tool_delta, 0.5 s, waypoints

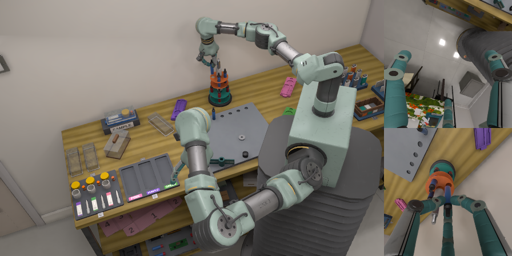R 1 1181 1541, 8 99 13, -46 -8 88, 11, tips 0 -14 146, 11 7 146, -12 7 146. L -57 966 699, 0 100 0, 36 0 93, 142, tips 0 82 147, 71 -41 147, -71 -41 147. Base. Camera 1429, -6 73 68, 100 8 0

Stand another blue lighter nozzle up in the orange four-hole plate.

R495504513500499502489t500506497i492495496m507496496 L500500500 B500500500
